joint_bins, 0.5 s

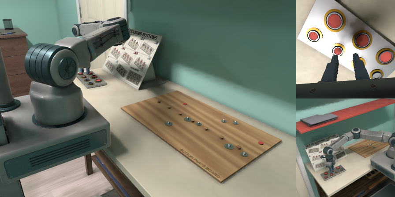R joints -28 83 79 75 -80 81 64, 344 560 55, 0 0 -100, 61 -79 0, 28. Torso joints 512. Base. Camera -82 -683 484, 52 74 -43, 83 -56 2

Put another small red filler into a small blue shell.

186 117 129 186 128 120 144 64 128 128 128 128
